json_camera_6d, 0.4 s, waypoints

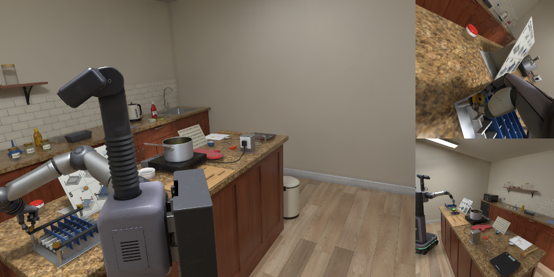R -688 344 1104, 7 96 26, 13 -26 96, 9, tips 13 23 104, 14 53 105, 5 37 53, -9 36 47. Base. Camera 657, -8 -96 -26
{"arm": {"position": [-0.688, 0.344, 1.104], "rotation": [-0.989, 0.032, 0.146, 0.133, -0.264, 0.955], "gripper": 0.009, "thumb": [0.013, 0.023, 0.104], "index": [0.014, 0.053, 0.105], "middle": [0.005, 0.037, 0.053], "ring": [-0.009, 0.036, 0.047]}, "base": [0.000, 0.000, 0.000]}

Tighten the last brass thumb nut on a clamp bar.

{"arm": {"position": [-0.689, 0.344, 1.104], "rotation": [-0.989, 0.035, 0.145, 0.131, -0.261, 0.956], "gripper": 0.012, "thumb": [0.012, 0.021, 0.105], "index": [0.014, 0.056, 0.105], "middle": [0.005, 0.037, 0.053], "ring": [-0.009, 0.036, 0.047]}, "base": [0.000, 0.000, 0.000]}
